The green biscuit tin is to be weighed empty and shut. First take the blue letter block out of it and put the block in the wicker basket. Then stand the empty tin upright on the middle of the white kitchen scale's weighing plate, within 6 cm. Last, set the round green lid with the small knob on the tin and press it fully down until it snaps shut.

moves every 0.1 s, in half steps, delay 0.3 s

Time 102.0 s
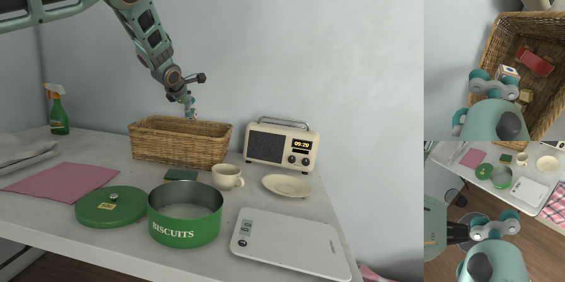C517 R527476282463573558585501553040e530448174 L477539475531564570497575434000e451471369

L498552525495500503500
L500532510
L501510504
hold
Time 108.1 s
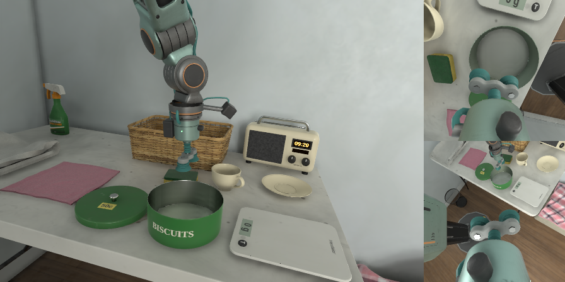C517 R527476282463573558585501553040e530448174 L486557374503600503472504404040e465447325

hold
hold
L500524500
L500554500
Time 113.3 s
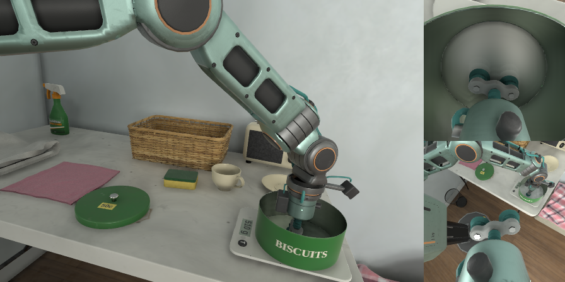C517 R527476282463573558585501553040e530448174 L544582359500600500472500404040e482483333

L490402502505494488500
L477414506508492480500
L461432509510490473500
L449452512513488470500
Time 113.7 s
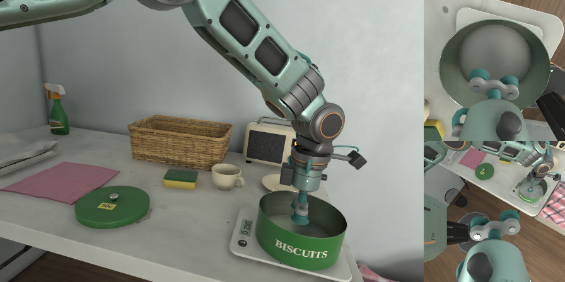C517 R527476282463573558585501553040e530448174 L543563360504600502473502404040e477467330

L444468515513488468500
L442478516513490468500
L442486516513490470500
L442492514513488470500
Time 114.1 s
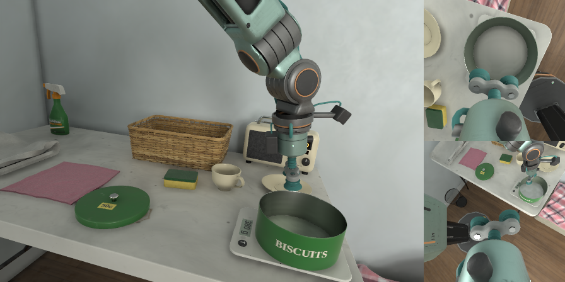C517 R527476282463573558585501553040e530448174 L534550362524596511482516403040e465448327

L442496514513488470500
L440500516515488470500
L438502517515488470500
L436500517516488472500
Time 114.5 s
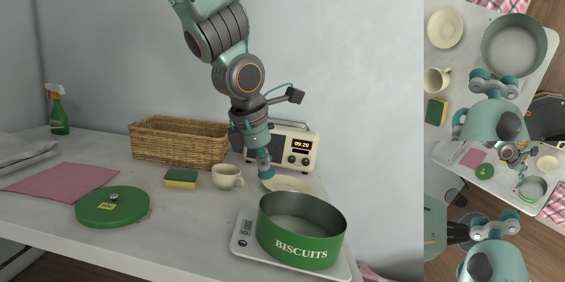C517 R527476282463573558585501553040e530448174 L521547365545586523496528404040e457439326

L432498518514486472500
L421500521513482476500
L411500523510480481500
L409500524501480494500e474492522
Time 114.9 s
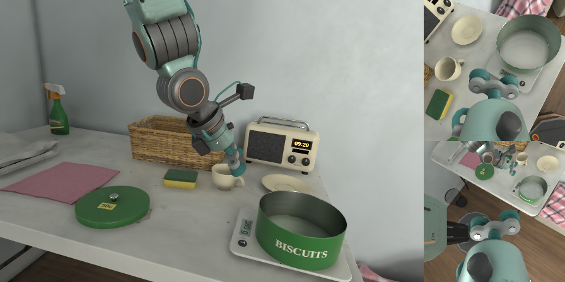C517 R527476282463573558585501553040e530448174 L507547369560571537512538408040e452437330

L409500524492480508500e464482513
L416500520486480518500
L426500517480482521500
L434500518479484523500
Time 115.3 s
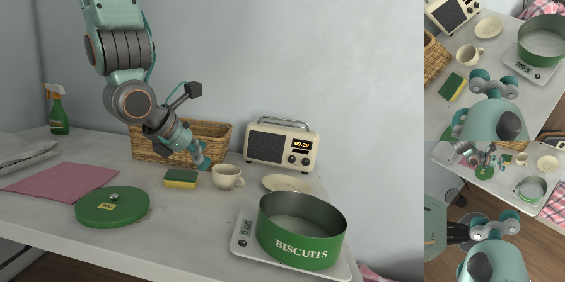C517 R527476282463573558585501553040e530448174 L488547374560564548529539413040e446435335

L436502517477486524500
L440506516475486524500
L442508516475488524500
L442510516475488524500
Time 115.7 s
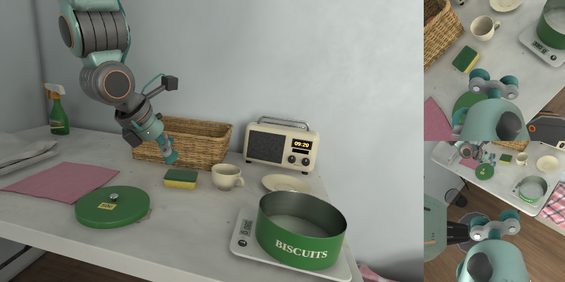C517 R527476282463573558585501553040e530448174 L472547378542579545535531412040e436429336

L444514513474488522500
L446522515474488521500
L446530515472488521500
L450542514472490519500
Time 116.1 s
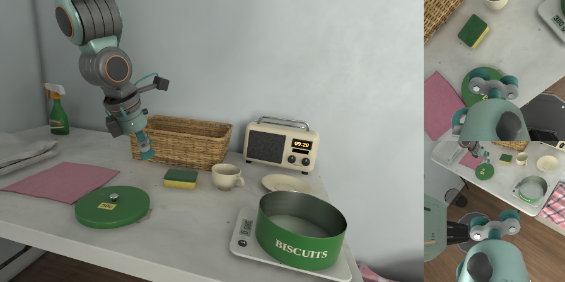C517 R527476282463573558585501553040e530448174 L459549381523592531538521410040e431428339

L455552511471490517500
L469558507475490514500
L482554504482492510500
L494534501489496507500
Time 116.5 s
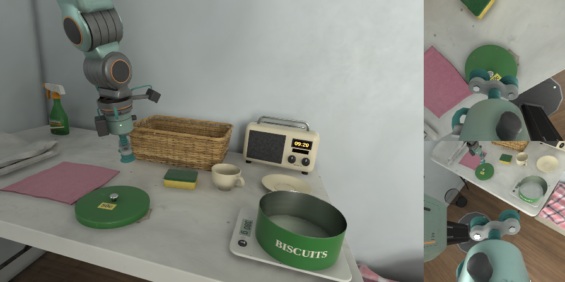C517 R527476282463573558585501553040e530448174 L447557384507599512544507410040e430434350

hold
hold
hold
L504520501
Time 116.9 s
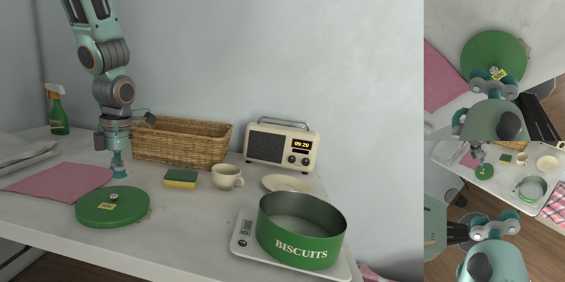C517 R527476283463573558585501553040e530448174 L444566385500600499548500412040e433441357

L509544504
L514560505
L512564505500500500460
L507552503
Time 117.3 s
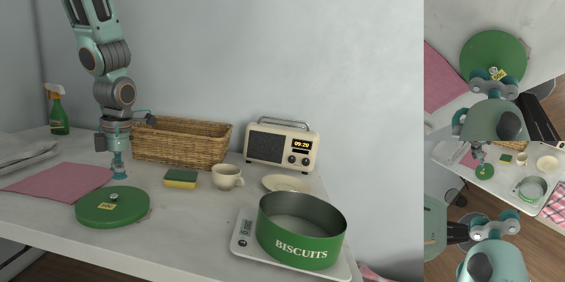C517 R527476282463573558585501553040e530448174 L445569385500600500548500412040e435444359

L502538500
L502528500
L500522498
L498512499
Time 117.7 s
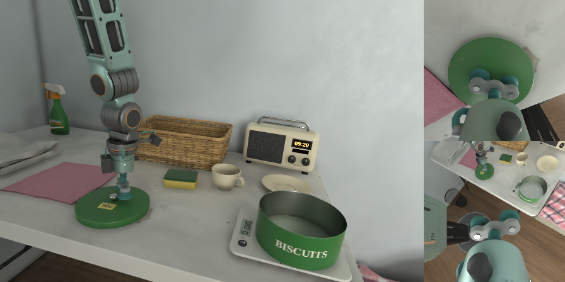C517 R527476282463573558585501553040e530448174 L447581386499600500548500412000e439454365

L498506500
hold
hold
L500480500
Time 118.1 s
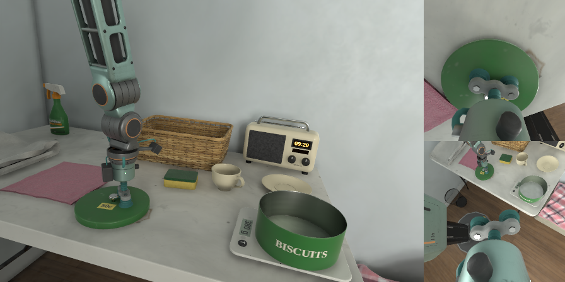C517 R527476282463573558585501553040e530448174 L447585386499600500548500412000e440456367

L500452500
L504424499500504500500e484438457
L513406495500510500500e484430442
L529404491500514500500
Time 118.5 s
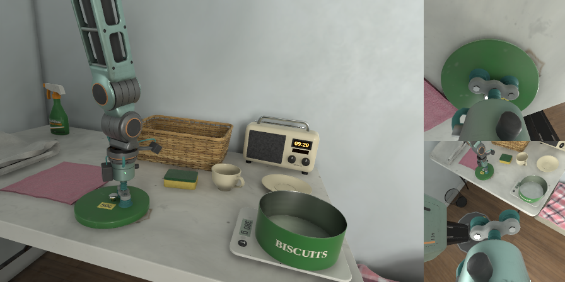C517 R527476283463573558585501553040e530448174 L447582386500600500548500412000e438452364

L547414489500516500500
L564428485500516500500
L578442482500518500500
L587460477498520500500
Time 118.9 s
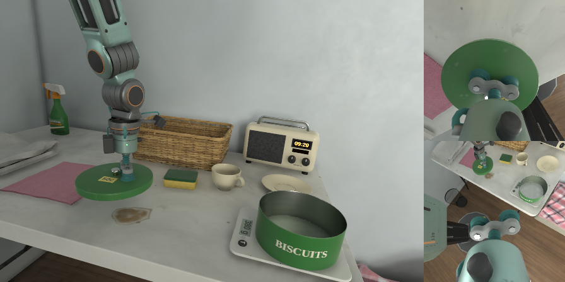C517 R527476282463573558585501553040e530448174 L451562384500600500540500409000e435438351

L595474476498520500500
L597486475500520500500
L597494475500522500500
L598500473500522498500
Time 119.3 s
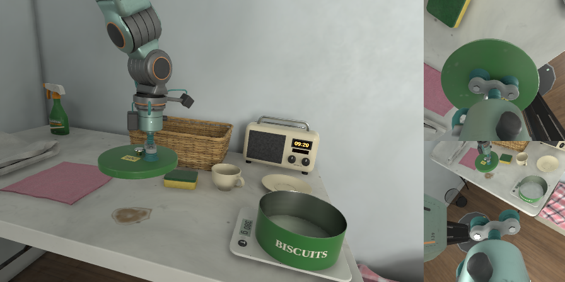C517 R527476282463573558585501553040e530448174 L469551380500600500527500404000e441435342

L598500473500522498500
L597500475500522498500e550528478
L597500475500522500500e551532480
L598500473500522500500e548534485
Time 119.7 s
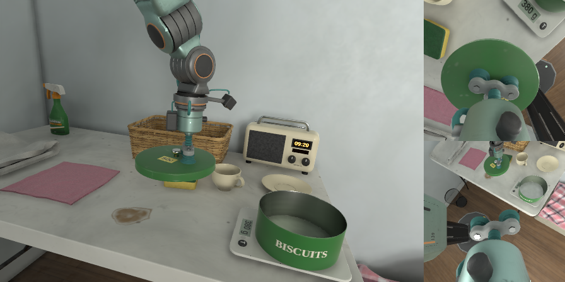C517 R527476282463573558585501553040e530448174 L491549374500600500511500401000e451439337

L597500475500520498500
L597500475500520498500
L596500473500520498500
L596502473501518498500
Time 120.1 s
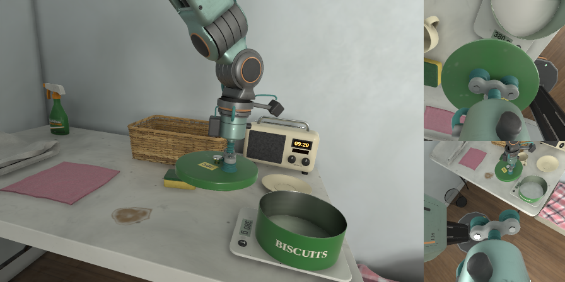C517 R527476282463573558585501553040e530448174 L512549368499600500494500400000e462447333

L597506475502516500500
L593518476500514500500
L583532478500514498500
L555542487
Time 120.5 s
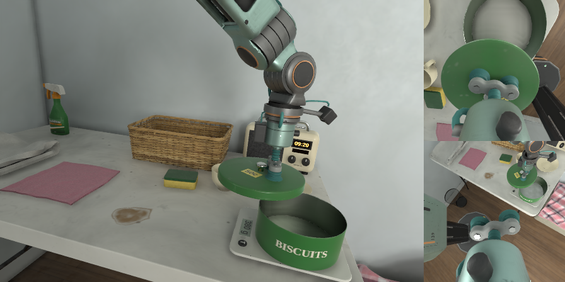C517 R527476282463573558585501553040e530448174 L534550362500600500480500402000e472459331

L527544494
L508528498
hold
hold
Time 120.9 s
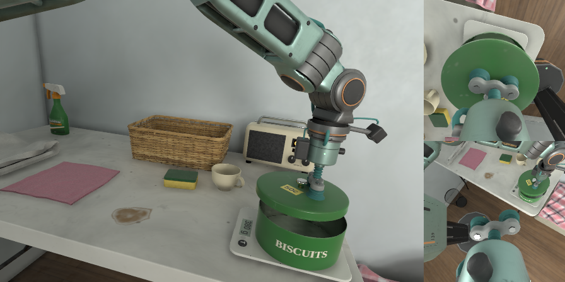C517 R527476282463573558585501553040e530448174 L549557358500600500472500404000e480473331

hold
L500508502
L500514502
L500516502
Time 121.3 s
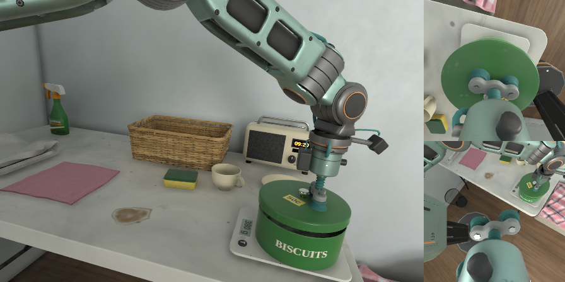C517 R527476282463573558585501553040e530448174 L550559357500600500472500404000e480474331

L500512502
L500514500
L500514500
L500508500
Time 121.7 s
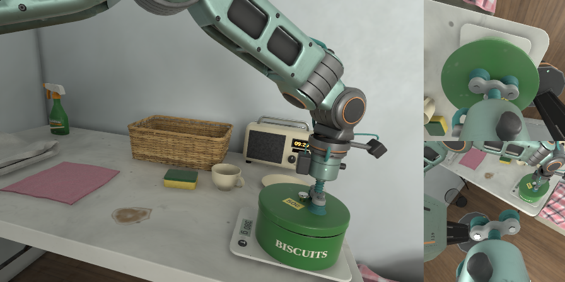C517 R527476282463573558585501553040e530448174 L550562358500600500472500404000e481476331

hold
hold
L500500500
L500504500
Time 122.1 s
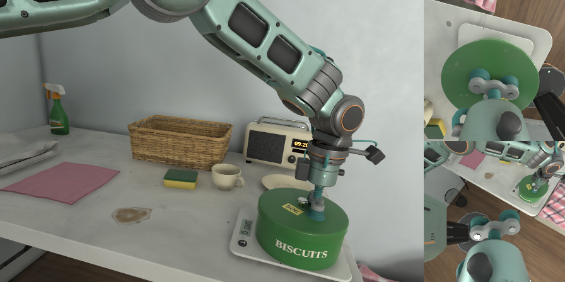C517 R527476282463573558585501553040e530448174 L550565358500600500472500404000e481478331

L500508500
L500510500
L500512500500502500500
L500516500
L500518502
